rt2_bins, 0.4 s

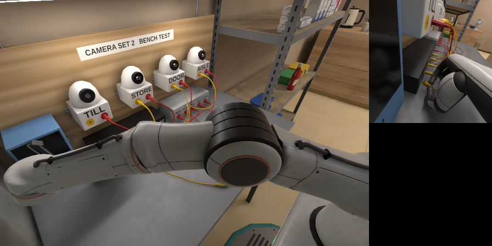R 723 302 815, 39 -14 -91, -4 -99 13, 0, tips 23 52 154, 26 77 156, 10 64 89, -14 62 79, -31 59 71. Base. Camera 240 401 1344, 55 -55 -63, -71 -71 0

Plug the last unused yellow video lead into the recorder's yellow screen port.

0 132 132 132 128 128 128 255 128 125 130 128 131 130 128 128 128 128 128 128 128 128 128 128 128 128
